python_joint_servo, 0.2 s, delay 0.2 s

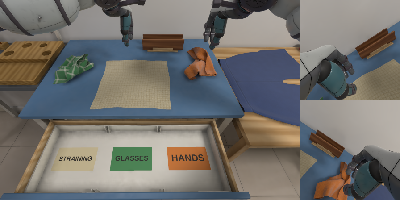R joints 115 58 -74 113 55 -76 56, 782 -243 304, 10 -1 -99, 99 0 10, 28, tips 22 34 153, 34 82 154, 9 82 154. L joints 123 40 -86 103 56 -76 65, 833 97 286, 6 0 -100, -100 1 -6, 27, tips 22 -35 153, 34 -82 154, 9 -81 154. Torso joints 380. Base. Head 0 50. Camera 231 -1 599, 64 0 -77, 0 -100 0
right.servo_j([1.999, 1.009, -1.295, 1.979, 0.968, -1.327, 0.977])
right.gripper.move(0.028)
right.move_thumb(0.022, 0.034, 0.153)
right.move_index(0.034, 0.082, 0.154)
right.move_middle(0.009, 0.082, 0.154)
left.servo_j([2.143, 0.705, -1.507, 1.796, 0.979, -1.323, 1.143])
left.gripper.move(0.027)
left.move_thumb(0.022, -0.035, 0.153)
left.move_index(0.034, -0.082, 0.154)
left.move_middle(0.009, -0.081, 0.154)
torso.move(0.380)
base.move(0.000, 0.000, 0.000)
head.move(-0.001, 0.874)

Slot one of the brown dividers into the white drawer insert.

right.servo_j([1.991, 1.037, -1.294, 1.949, 0.984, -1.289, 0.931])
right.move_thumb(0.022, 0.033, 0.153)
right.move_index(0.034, 0.082, 0.155)
left.servo_j([2.124, 0.496, -1.522, 1.515, 0.979, -1.269, 1.088])
left.gripper.move(0.021)
left.move_thumb(0.021, -0.037, 0.153)
left.move_index(0.034, -0.081, 0.154)
left.move_middle(0.009, -0.080, 0.154)
torso.move(0.379)
head.move(-0.001, 0.873)
